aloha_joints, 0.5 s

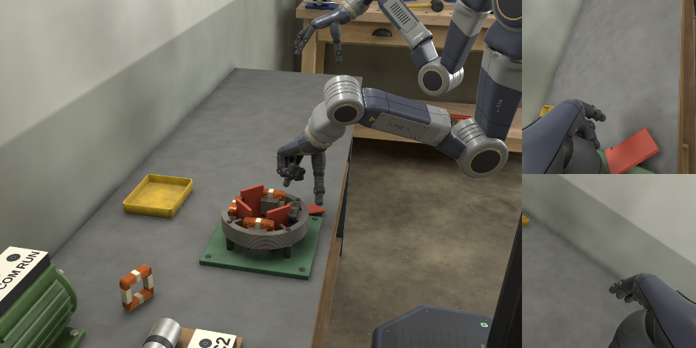R joints 44 24 -13 106 39 -92 -20, 487 -314 1001, 13 19 -97, 98 14 16, 96, tips 15 -12 123, 21 106 124, 4 106 125, -13 107 122, -28 104 102. L joints -46 14 65 103 12 -89 -68, 441 212 858, 3 19 -98, -69 72 12, 71, tips 15 12 123, 15 -105 124, 6 -43 75, -10 -40 66, -22 -39 60. Torso joints 638. Base. Camera 307 1178 1394, 20 -87 -46, -97 -23 1
[-0.797, 0.239, 1.133, 1.796, 0.214, -1.560, -1.190, 0.74, 0.015, 0.012, 0.123, 0.015, -0.105, 0.124, 0.006, -0.043, 0.075, -0.010, -0.040, 0.066, -0.022, -0.039, 0.060, 0.760, 0.423, -0.229, 1.853, 0.675, -1.609, -0.355, 1.00, 0.015, -0.012, 0.123, 0.021, 0.106, 0.124, 0.004, 0.106, 0.125, -0.013, 0.107, 0.122, -0.028, 0.104, 0.102, 0.638, 0.000, 0.000, 0.000]

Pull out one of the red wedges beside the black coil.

[-0.806, 0.203, 1.139, 1.752, 0.244, -1.499, -1.196, 0.44, 0.015, -0.008, 0.117, 0.015, -0.083, 0.114, 0.006, -0.043, 0.075, -0.010, -0.041, 0.066, -0.021, -0.039, 0.060, 0.760, 0.423, -0.229, 1.853, 0.675, -1.609, -0.356, 1.00, 0.015, -0.012, 0.123, 0.021, 0.106, 0.124, 0.004, 0.106, 0.125, -0.013, 0.107, 0.122, -0.028, 0.104, 0.102, 0.638, 0.000, 0.000, 0.000]
